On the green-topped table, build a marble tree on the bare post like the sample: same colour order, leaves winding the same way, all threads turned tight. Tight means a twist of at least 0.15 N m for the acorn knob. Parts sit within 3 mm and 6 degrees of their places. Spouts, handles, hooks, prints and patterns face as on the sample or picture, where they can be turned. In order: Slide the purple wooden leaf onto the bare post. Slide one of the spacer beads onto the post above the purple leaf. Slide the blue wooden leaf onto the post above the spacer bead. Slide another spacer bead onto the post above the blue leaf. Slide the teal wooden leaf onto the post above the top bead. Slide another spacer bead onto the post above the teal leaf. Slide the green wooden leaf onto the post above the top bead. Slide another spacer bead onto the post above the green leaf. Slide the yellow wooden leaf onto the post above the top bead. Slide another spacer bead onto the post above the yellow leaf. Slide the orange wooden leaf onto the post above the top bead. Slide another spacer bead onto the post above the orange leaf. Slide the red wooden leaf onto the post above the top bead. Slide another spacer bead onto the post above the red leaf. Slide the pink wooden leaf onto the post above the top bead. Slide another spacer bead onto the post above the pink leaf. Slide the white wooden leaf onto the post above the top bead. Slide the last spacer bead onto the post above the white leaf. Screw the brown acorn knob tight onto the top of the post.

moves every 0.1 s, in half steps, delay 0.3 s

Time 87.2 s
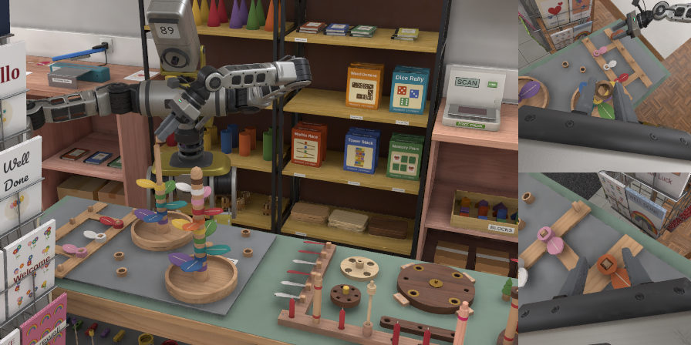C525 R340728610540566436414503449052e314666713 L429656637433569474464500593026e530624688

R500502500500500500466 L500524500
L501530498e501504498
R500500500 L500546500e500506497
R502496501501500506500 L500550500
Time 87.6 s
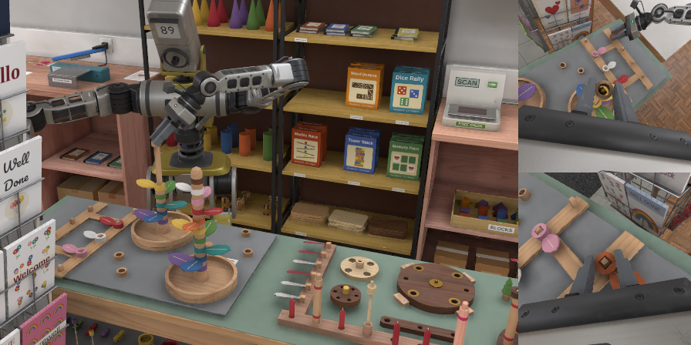C525 R340730610540566436414503449030e314668712 L427660637432569473463500593026e528625686

R502488501504500511500 L500556500
R500470500 L500566500
R503458500500498503500 L500574500
R512452504500488500500 L500570500
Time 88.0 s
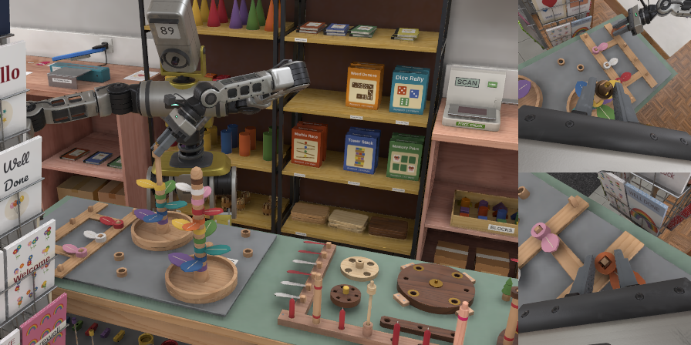C525 R340730611538567437414501449030e314667713 L427669637433569474463500593026e528626686

R523450509500476500500 L500558503
R535446513500470500500 L500542500
R545440516500468500500 L500532500
R553438519500466500500e505482494 L500520500
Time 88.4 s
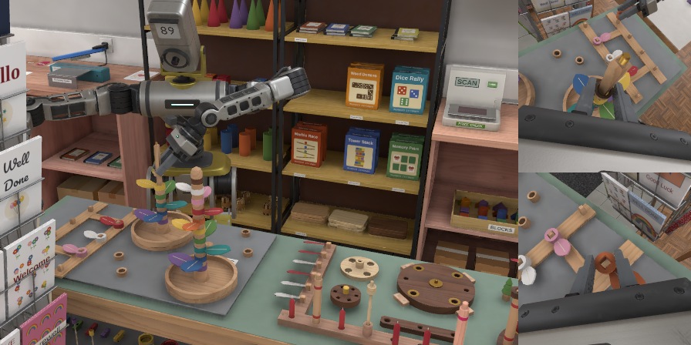C525 R342721611540569440417500444030e314664713 L427684637433569474464500593026e528631683

R552440521500466500500e504482491 L500512500500500500522
R553442522501466498500e507482488
R555444520501466498500
R555444520500466500500 L500496500
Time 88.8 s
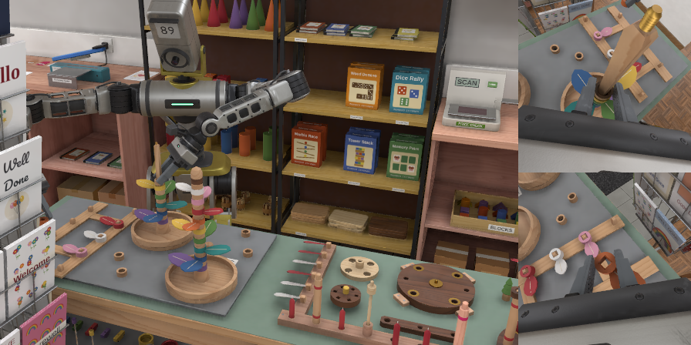C525 R352708615553569451433499426030e314661713 L427690637433569474463500593026e527633682

R553446519500466500500 L503490500
R553448519500466500500 L508478503
R556450519500466500500 L521472505
R557452520500466500500 L546486509e541500525
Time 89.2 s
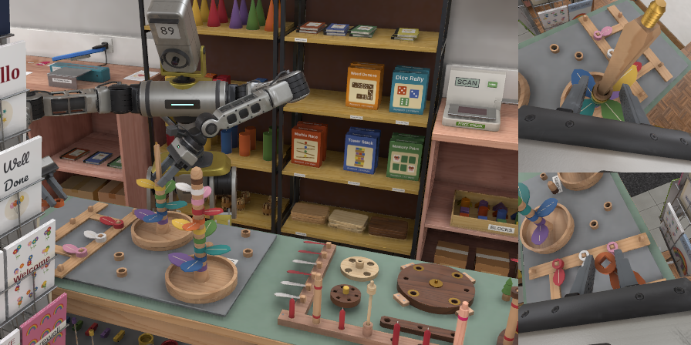C525 R362698619563569464451500413030e315657710 L427690637433569474463500593048e527633682

R557454520500466500500 L570506509e558516533
R557456520501468498500 L584522507e569532538
R559456521500468500500 L590532506e571546542
R561454522500466500500 L590540502e564546545
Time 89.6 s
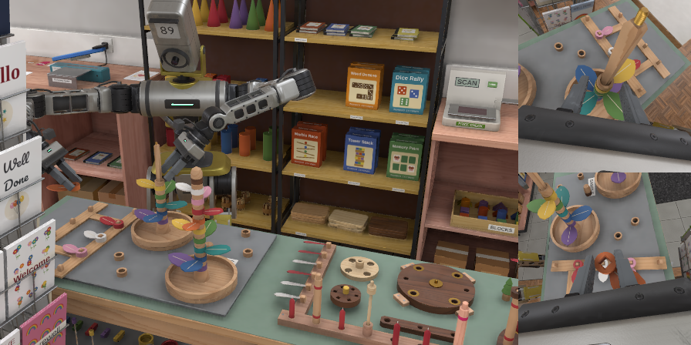C525 R375685624570569484478500403030e319654704 L434686639433569474463500593048e532632685

R563454522500466500500 L587544497
R565454520500468500500 L583550492
R563454522501468498500 L580556489
R565452523501468498500 L579560491
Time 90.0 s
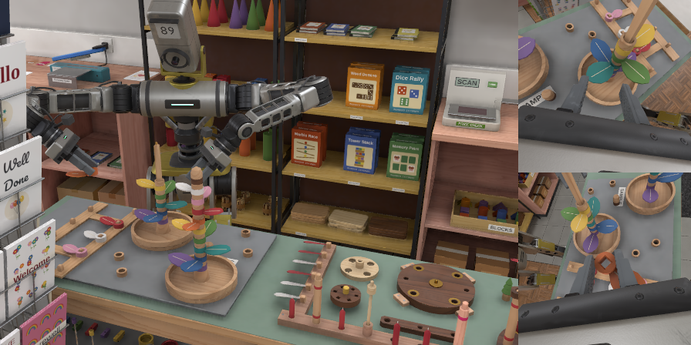C525 R388676628572569502502500400030e325650696 L454694640432569474463500593048e547641694

R565452523500468500500e552470464 L576562491
R565452523500466500500 L576564494
R561454522500466500500 L575562496
R551462518500470500500 L568558495
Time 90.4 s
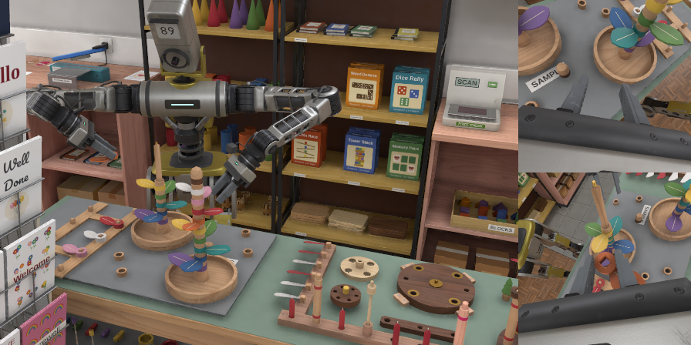C525 R400667633571569517523500403030e334646688 L469704638432569474464500593048e556651702

R541472515500474500500 L560552497
R526484509500480500500 L544542498
R514492505500486500500 L528528499
L513514499
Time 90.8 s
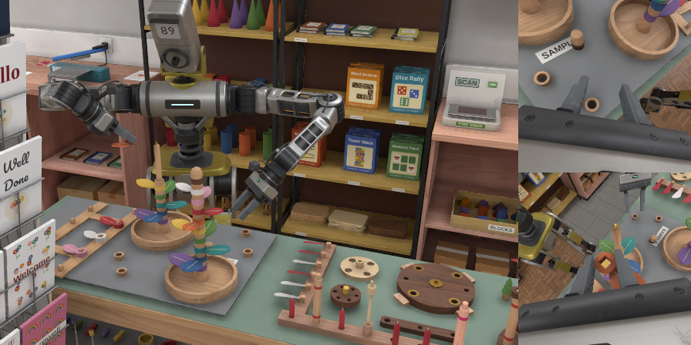C525 R414657638563569535548500412030e347640681 L486719637432569474464499593048e560659709

hold
R500500500
hold
R506500499500498500500 L497504500
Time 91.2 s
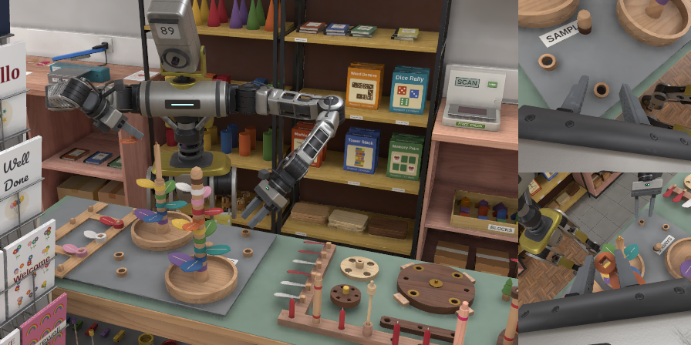C525 R417655639560569540556500417030e353639678 L491724637432569474464500593048e561662711

R532504501 L494518498498500499500
R559508501500498500500 L488532496e493504485
R566508501 L491536496e490508480
R554508500500498500500 L495532496e494508488
R530512500 L500524500e496506492
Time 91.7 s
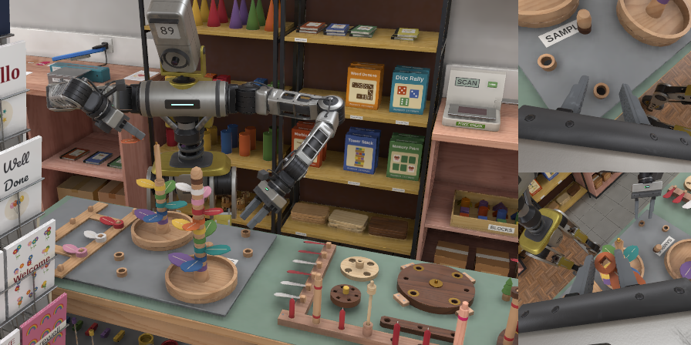C525 R420655639560569541556500417030e355639677 L491725636433569473464500593048e561663710

R510518500 L499514502500500500460
R500522500 L498504499500500500460
R498526499 L500502500500500500464
R500534500
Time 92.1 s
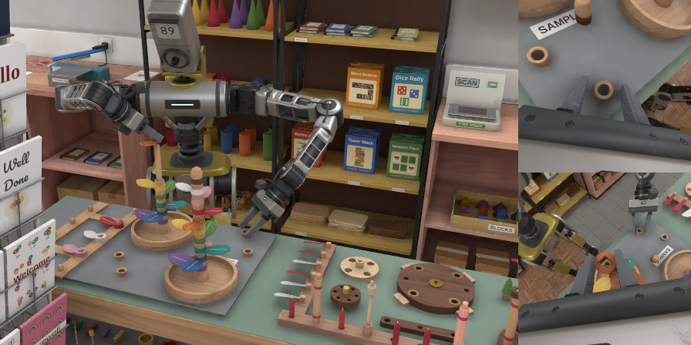C525 R430657639559569542558500418030e361640675 L489732636433569473464500593048e559664707

R500546500e486516499
R500558500e487518498 L500496500
R500568500 L500488500
R500572500 L500470500
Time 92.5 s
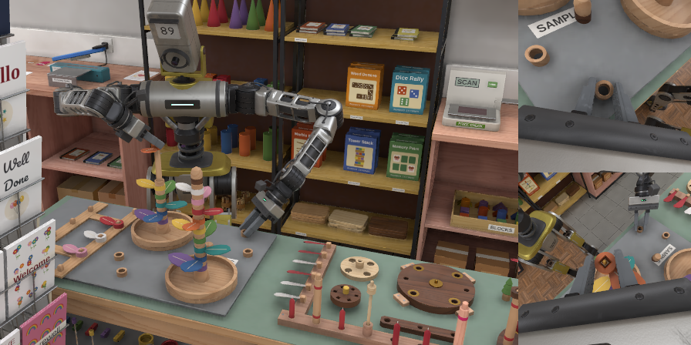C525 R431663639559569542558500418030e360643674 L489733636433569473464500593026e559664707

R500568500 L497456500
R500556500 L489448502500498500500
R500540500 L478446503
R500526500 L469442505500496500500
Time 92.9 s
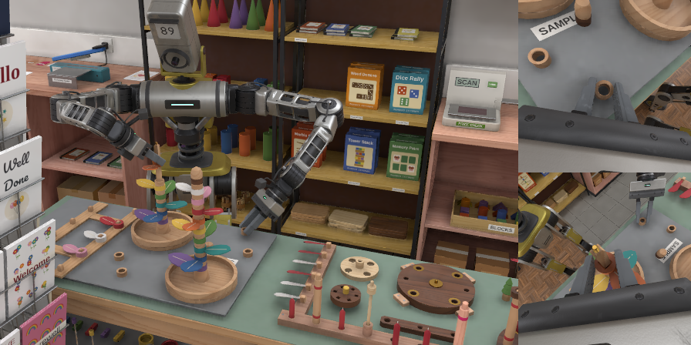C525 R431677639559569542558500418030e356648674 L489730636433569473464500593026e560663708

R500514500502500501522 L465438504
R500506500 L462436504500496500500
R500500500500500500500 L460436503
R500496500 L460436503499496502500
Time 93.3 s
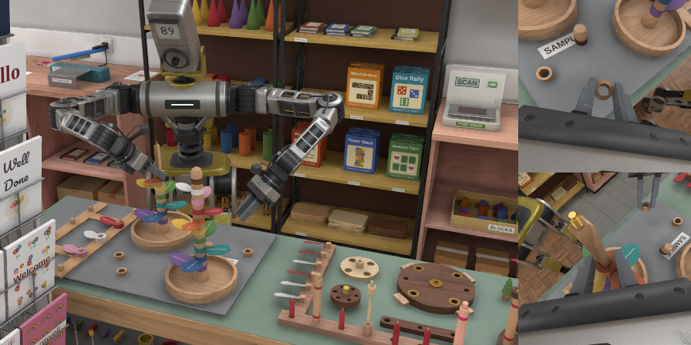C525 R431686639559569542558500418030e355653674 L485718636433569472462501592026e560659709

R498490499 L462438502499496502500e490466490
R494478495 L462438502502494501500
R483468490499502502500 L459438502502494501500
R458468486496506505500 L458440504500494500500
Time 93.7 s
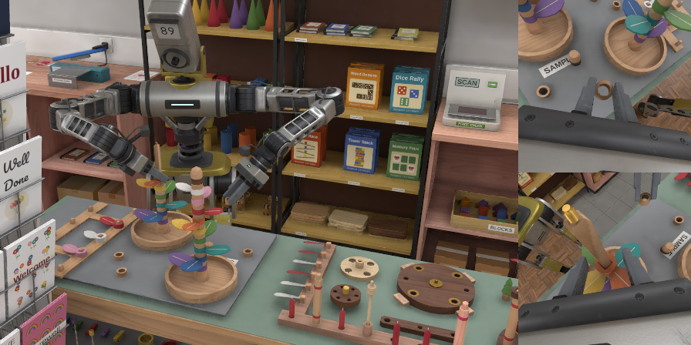C525 R431687639559569542558501418052e355653674 L478706637434569470460501592026e559653708

R432476485494512508500 L458440504500494500500
R416498493491516513500 L456440502500496500500
R411522499491520516500e429486542 L455440504500496500500
R421550509491520516500 L455440504500496500500
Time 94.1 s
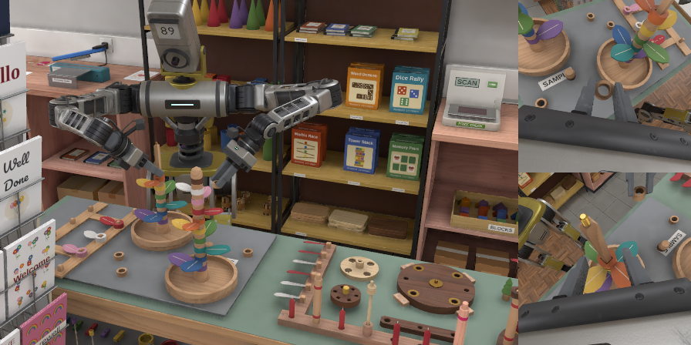C525 R426681637559570540556501417052e354650675 L468691638435569467455500589026e556645705

R434570516491518516500 L455442504499496502500
R446584520494516515500 L455442504499496502500
R455588524495514514500 L455442504500496500500
R460590528494512511500 L455442504e464454488
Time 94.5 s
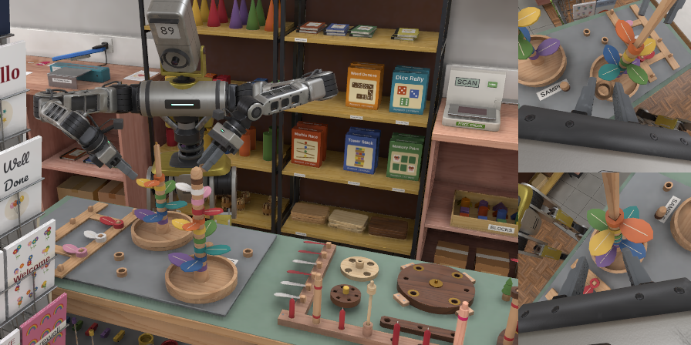C525 R410683636556577529545500411052e340648683 L460680638436569466452500588026e551637701

R463590530496512509500 L454444506500498500500
R473584527496510509500 L456448505
R479576522498508509500 L460456503500498500500
R488558513499506504500 L470470500
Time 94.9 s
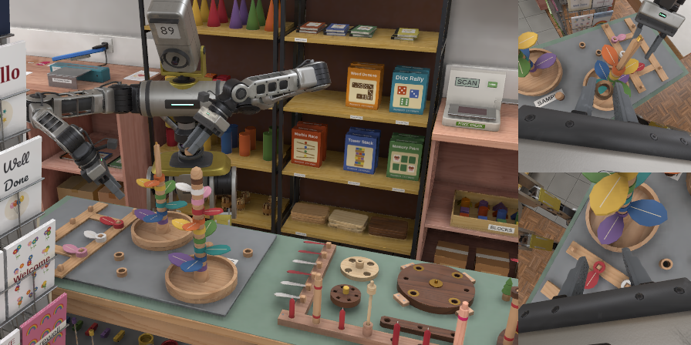C525 R399701641551584518535499406052e329654691 L450667639437569464450500587026e544628698

R494540508500504503500e499504502 L477480501499498502500
R498520503e501500498 L489490502
R500504500499500502500e501500498
hold
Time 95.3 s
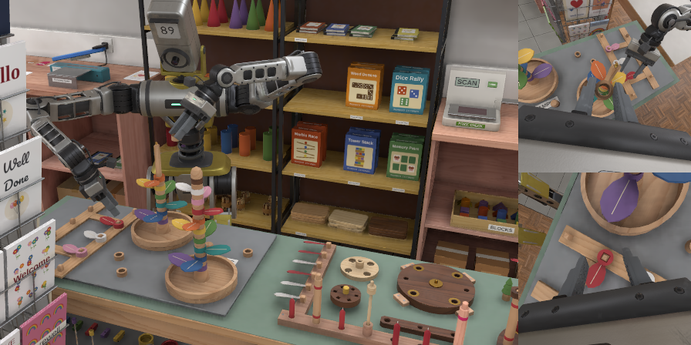C525 R394720646547588513528499404052e324659696 L441656640438569463449500586026e537622696

hold
R506516502 L474506491501500498500
R512532504500500497500 L447508484
R509540504 L441508482
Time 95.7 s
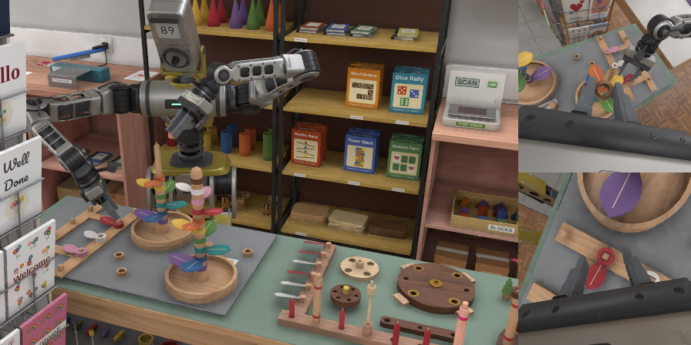C525 R393723647546588512527499404052e324659696 L439655641438569462448500585026e536621696

R503534502 L455508487
R503522500 L476512492
R501514498500500500460 L492518497
R500506500500500500460 L500522500
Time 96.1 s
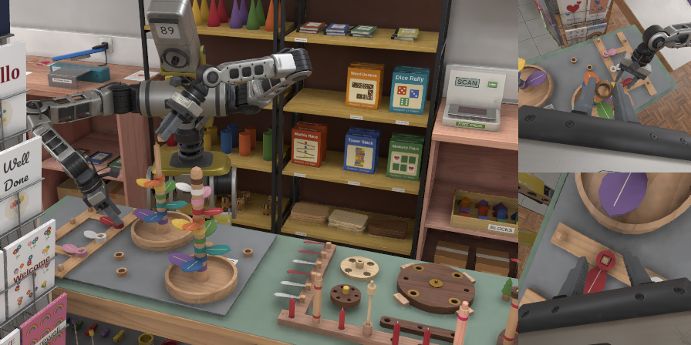C525 R395728648547588512527499404052e325661695 L431656638439570463448500586026e529619692

R500502500500500500460 L502526501
R500500500500500500490 L500532500e498502499
R500500500500500500490 L498542499e498504496
R500494500503500492490 L500548500e498506493
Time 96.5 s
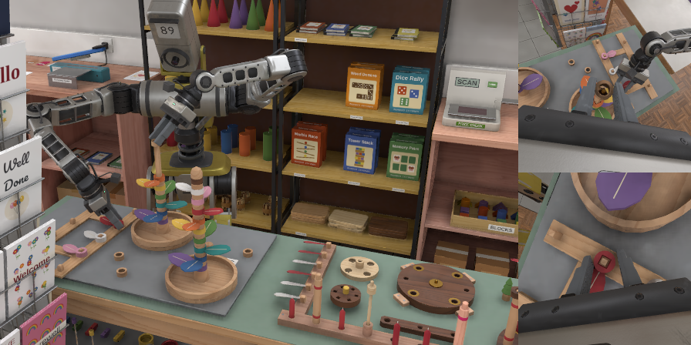C525 R395732647547588512527499404037e326663694 L427659637438569462448500585026e526619690

R498484499503500485500 L500558500e497508490
R498470499504500488500 L500564500e493510490
R500458500501502496500 L500560500e493508490
R504458501500514500500 L500548500e492506491
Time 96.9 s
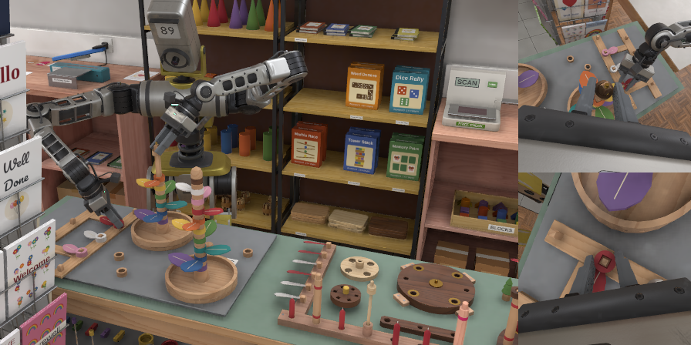C525 R395731648548587513527499404030e325663695 L428668637438569462448500585026e526620689

R508462503500526500500 L500534500e493504492
R511462506500534500500 L500522500e495502496
R514456505502538501500 L500512500500500500522e497500498
R515454506502538501500 L500504500e498500499
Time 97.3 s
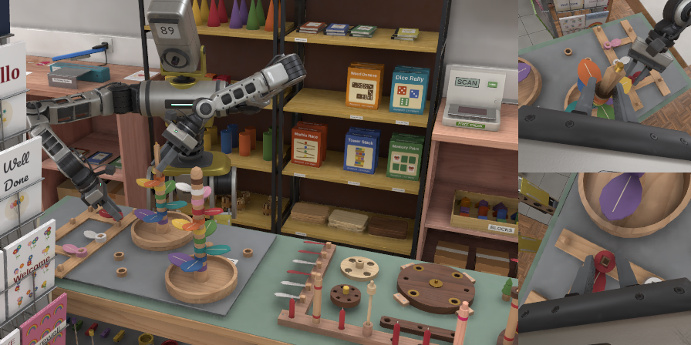C525 R395723648553584512523499403030e323661697 L428681637438569462448500585026e524622686

R517452507499538502500
R517452510499540502500 L500496500
R517452510502540501500 L502490501
R517452510503540500500e499468512 L509478504
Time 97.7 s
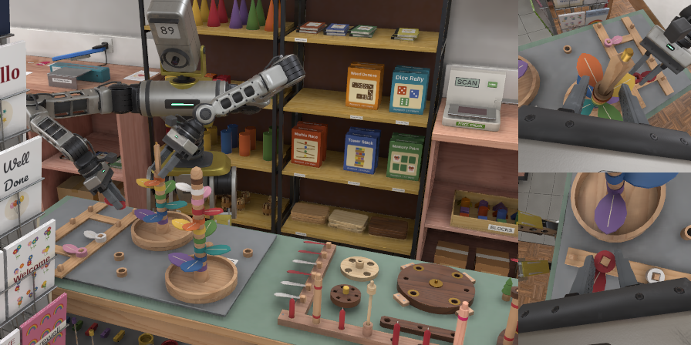C525 R398714649554584497496499400030e320657702 L428684637438569462448500585048e523622686

R518452509502540501500 L518472509500498500500
R520452510502538501500 L549484511500490500500
R522452511500538500500 L577504510500480500500
R522452511500540500500 L596526501502474501500e563512539
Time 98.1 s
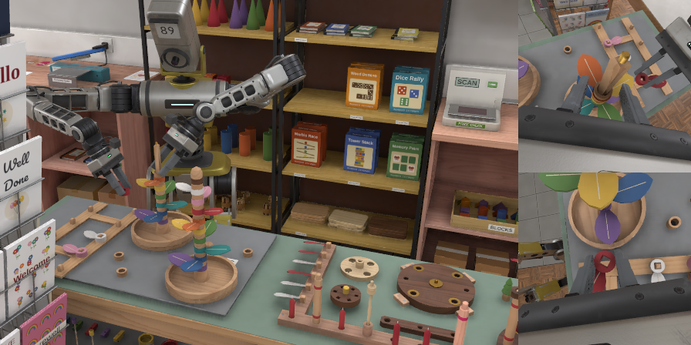C525 R401705651551585484471499404030e318651706 L428682637438569462448500586048e525622687

R523452509502540501500 L600540489502472501500e573546526
R522454507502540501500 L599554473501472498500e570568517
R525456506502540501500 L594560463501472498500e555570513
R524456505503540500500 L586562454500472500500e543566509
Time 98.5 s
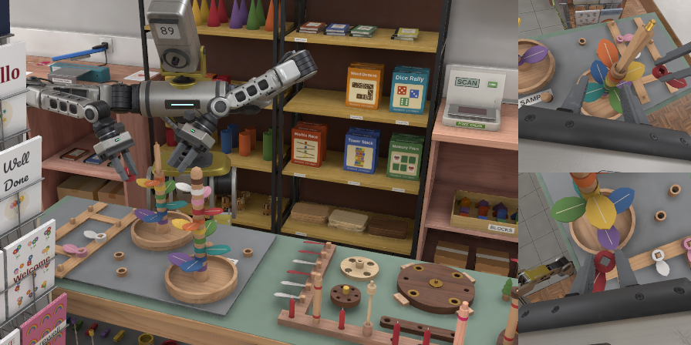C525 R406693653542585468442499419030e320644706 L443682639443569455438500578048e535622695

R526456505503538500500 L581564448500472500500e530564503
R526458502500538500500 L577566442500472500500
R528460499500540500500 L574570440498474499500
R527462497503540500500 L571572443498476499500
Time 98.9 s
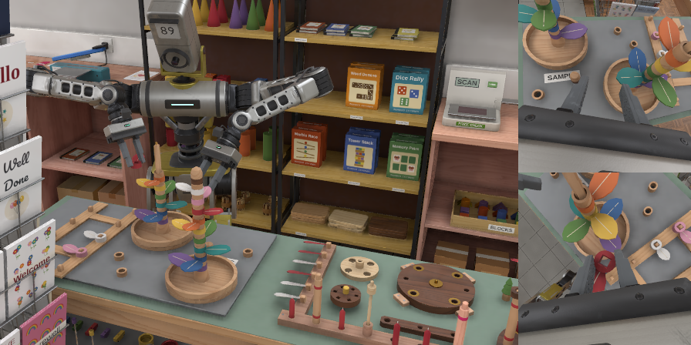C525 R411685654532585459423499436030e326634702 L461692633452569446425499566048e548636698

R528464496503540500500 L569572447500476500500
R526466495500540500500 L566566451500478500500
R525468493500538500500 L558560458500480500500e499526492
R524470491500538500500 L543548472500486500500
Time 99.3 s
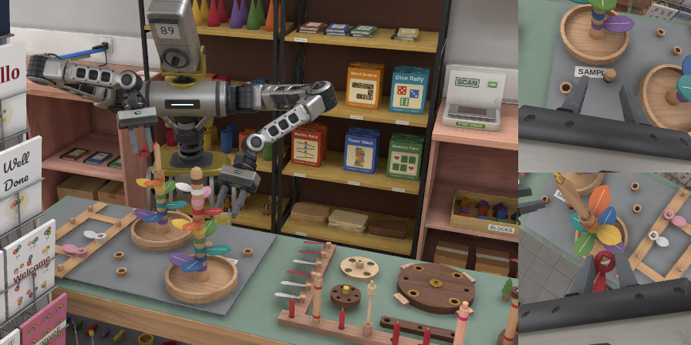C525 R417675655518586452407499464030e337623698 L479709619466569436412500548048e551647697

R523472489500538500500 L527534483500490500500
R522476491503540500500 L513518492
R522476491503540500500e562470501
R519478491500538500500
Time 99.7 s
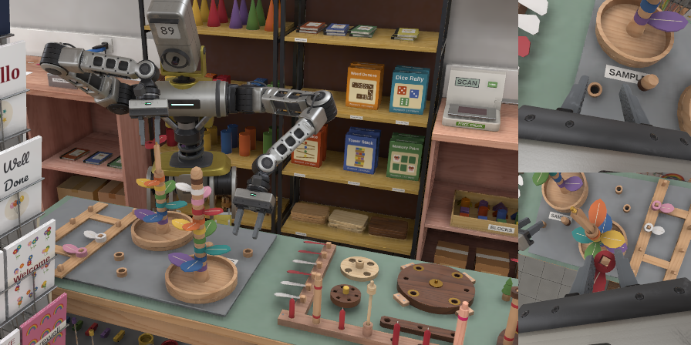C525 R422668653503586450400499493030e350614695 L491722610475569432406500535048e551654695

R517480490500538500500
R515482489501538498500
R514484491501538498500
R513486492500538500500
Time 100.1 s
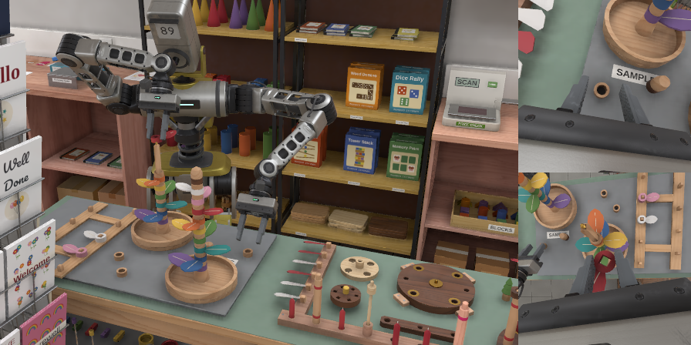C525 R427663651488587452403499522030e363608695 L493724609476569432405499532048e551656694

R513486492500538500500
R510488493500538500500
R508490493501538498500
R508492493501540498500
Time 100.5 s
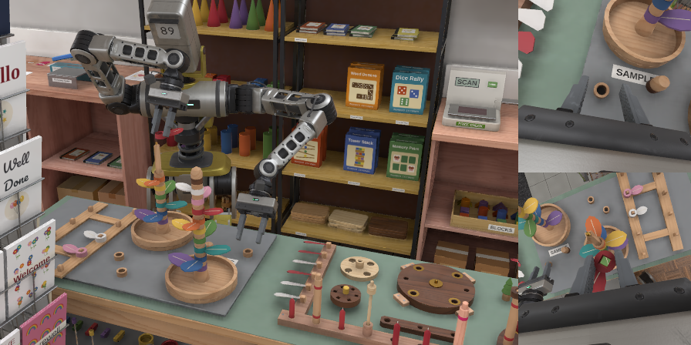C525 R430660649477587457411500546030e375606694 L493724609476569432405500532048e551656694

R506492495500540500500
R505494496500538500500
R504496498501538498500
R502498497501536498500
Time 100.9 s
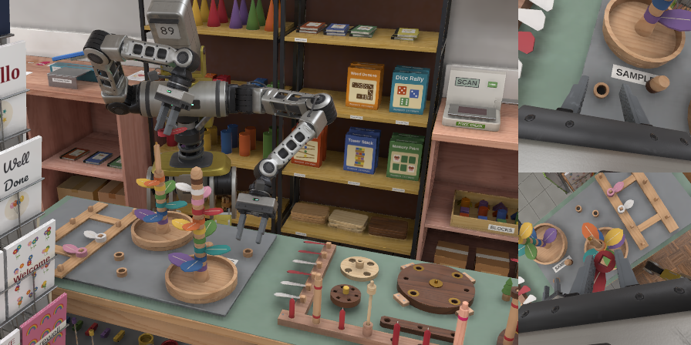C525 R432657648467588466428500570030e385606693 L493724609476569432405500532048e551656694

R501498496500530500500
R501498498500522500500
R500500500500516500500
hold
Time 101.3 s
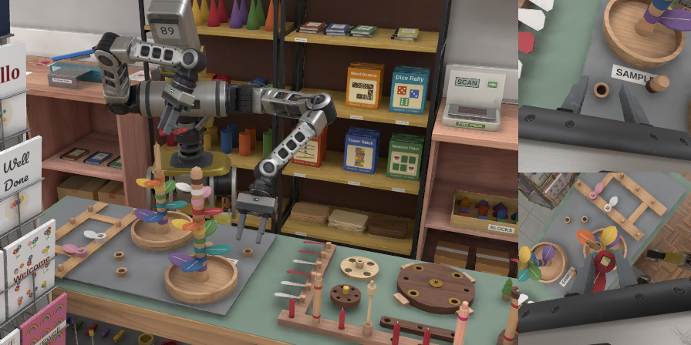C525 R433656647458588479454500589030e392608692 L493724609476569432405500533048e551656694

hold
R500500500500500500500
hold
R498500496 L498502499
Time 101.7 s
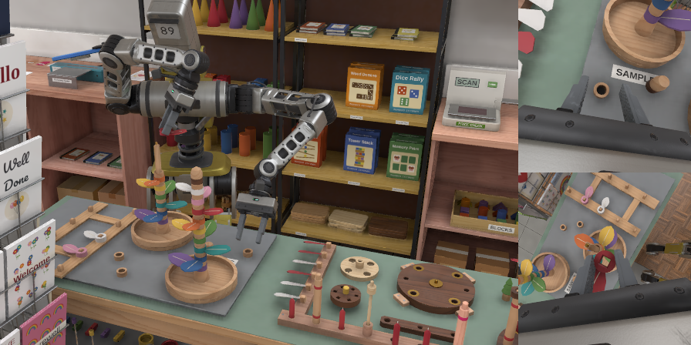C525 R433656647455588484466500594030e395609692 L493724609476569432405500533048e551656694

R488504479500502500500 L498516493
R477508461500504500500 L497530490498500499500
R475508457 L497536490
R480508463499502502500 L499532494
R490512480 L501522498
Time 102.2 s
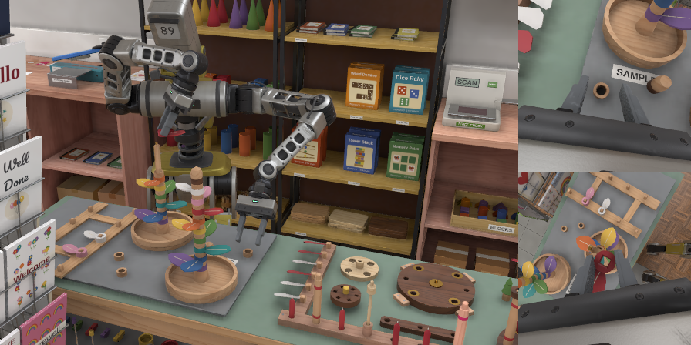C525 R432656644455588485467500594030e395610691 L493726608476569432405500533048e550656694

R498518493 L502514501500500500460
R500522500 L500506500500500500460
R499526502 L500502500500500500460
R500534500 L500500500500500500490
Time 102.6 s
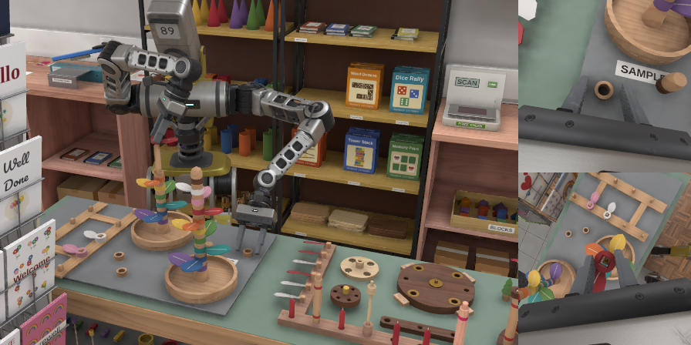C525 R428659637454588485468500595030e395613688 L493732607477569431405500532048e549661692

R500546500 L500498500500500500490
R500558500 L500494500500500500490
R500566500 L500486500e498484499
R500558500 L500472500
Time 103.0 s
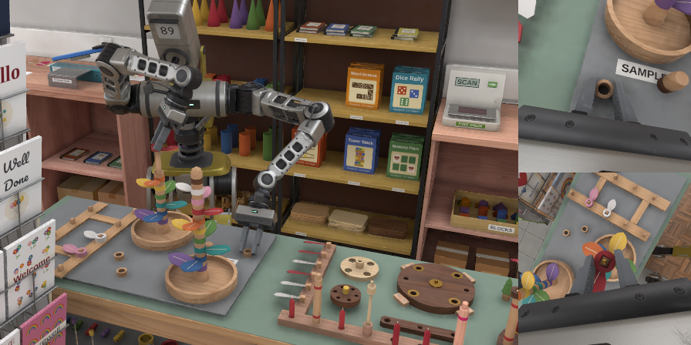C525 R428665637454588485468500595030e393614687 L493733607477569431405500532026e549661692

R500544500 L499458502
R500526500 L498446503501502498500
R500514500500500500522 L495436506501504498500e511476515
R500506500 L493428510500508500500e513476519
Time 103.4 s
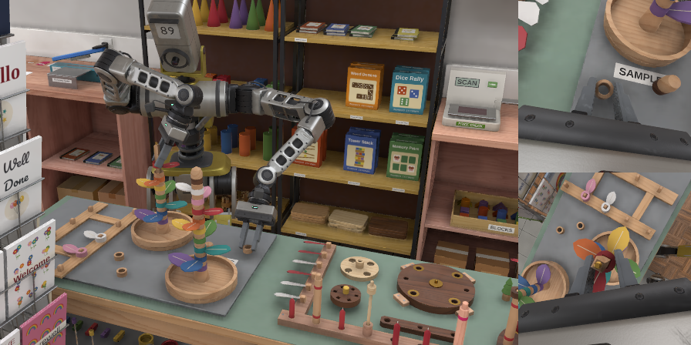C525 R428678637454588485468500595030e392617684 L493728607477569431405500533026e549659692

L491426513500512500500e512470521
R500496500 L485426517500512500500e509464522
R502490501 L482428521500514500500e507468520
R508478503 L481428523500514500500e507470520
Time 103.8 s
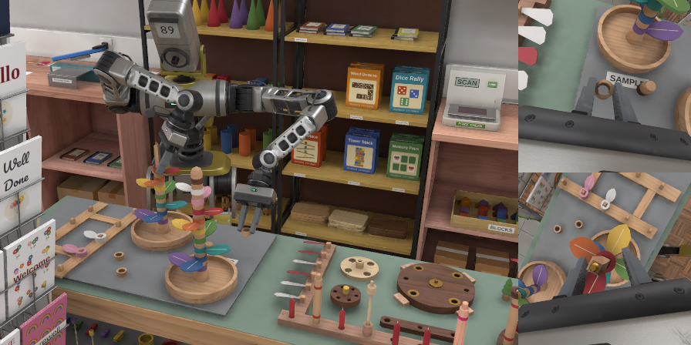C525 R428681637454588485468500595052e392618682 L491714609474569432407501537026e551653696

R518466506500498500500 L478428523500514500500e506472519
R531454513500488500500 L474430528500512500500e506474519
R537444517500476500500 L470432530500512500500
R527436515500468500500 L466436532500512500500
